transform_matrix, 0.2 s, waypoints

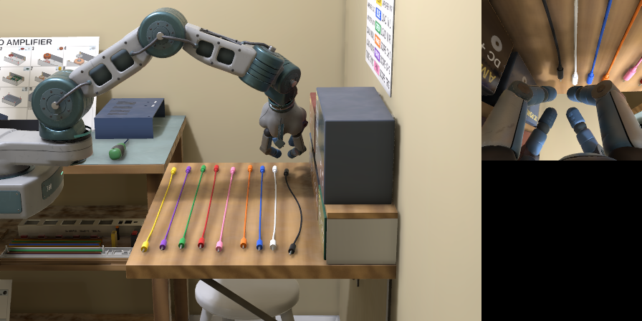R 703 186 76, 6 60 -80, -66 63 42, 28, tips 0 -24 158, 24 0 157, 0 23 158, -24 0 157. Base. Camera 670 -1697 604, -4 96 -29, 100 3 -2
matrix: -0.753 -0.655 0.055 0.703 -0.501 0.626 0.597 0.186 -0.426 0.422 -0.800 0.076; gripper: 0.028; thumb: 0.000 -0.024 0.158; index: 0.024 0.000 0.157; middle: 0.000 0.023 0.158; ring: -0.024 0.000 0.157
base: 0.000 0.000 0.000

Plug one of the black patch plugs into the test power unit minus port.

matrix: -0.749 -0.661 0.049 0.706 -0.509 0.620 0.597 0.195 -0.425 0.422 -0.801 0.050; gripper: 0.029; middle: 0.000 0.024 0.157; ring: -0.023 0.000 0.157
